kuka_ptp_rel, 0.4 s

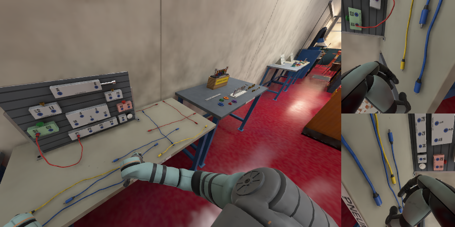R joints 29 19 -38 99 21 -118 67, 483 -186 47, 1 -57 -82, 100 2 0, 14, tips 14 21 91, 14 58 91, 5 37 61. L joints 20 29 -27 106 21 -108 56, 474 297 47, -1 57 -82, -100 -1 0, 13, tips 14 -22 91, 14 -57 92, 6 -37 61. Torso joints 292. Base. Head -38 31. Camera 105 -55 639, 64 -52 -57, -61 -79 5

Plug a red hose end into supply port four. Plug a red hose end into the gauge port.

R: PTP_REL {A1 0.02, A2 -0.19, A3 0.57, A4 0.58, A5 0.30, A6 -0.74, A7 -0.38}
R: SET_middle({middle_x 0.0, middle_y 0.0, middle_z 1.0})
L: PTP_REL {A1 0.09, A2 -0.08, A3 0.37, A4 0.49, A5 0.19, A6 -0.56, A7 -0.26}
L: GRIP(12.5)
L: SET_middle({middle_x 0.0, middle_y 0.8, middle_z 1.0})
